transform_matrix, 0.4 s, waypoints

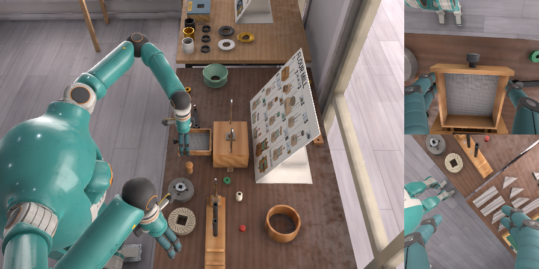R 387 -245 348, 1 1 -100, 81 -59 0, 107, tips 0 -63 145, 12 62 147, -12 62 146. L 415 279 74, 1 -1 -100, 1 100 -1, 113, tips 0 65 147, 12 -65 147, -12 -65 147. Base. Camera 545 -593 1221, -4 62 -79, 100 3 -3
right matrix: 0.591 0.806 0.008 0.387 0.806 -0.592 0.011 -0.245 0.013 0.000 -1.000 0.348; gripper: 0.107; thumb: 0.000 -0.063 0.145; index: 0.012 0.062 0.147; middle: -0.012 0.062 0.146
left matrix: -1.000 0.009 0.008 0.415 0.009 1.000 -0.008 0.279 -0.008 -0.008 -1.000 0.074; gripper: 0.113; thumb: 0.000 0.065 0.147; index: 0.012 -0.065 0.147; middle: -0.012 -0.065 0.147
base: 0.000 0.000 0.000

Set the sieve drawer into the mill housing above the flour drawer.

right matrix: 0.591 0.806 0.008 0.387 0.806 -0.591 0.011 -0.245 0.013 0.000 -1.000 0.348; gripper: 0.108
left matrix: -1.000 0.008 0.016 0.436 0.008 1.000 -0.004 0.279 -0.016 -0.004 -1.000 0.074; gripper: 0.098; thumb: 0.000 0.043 0.149; index: 0.012 -0.045 0.150; middle: -0.012 -0.045 0.150
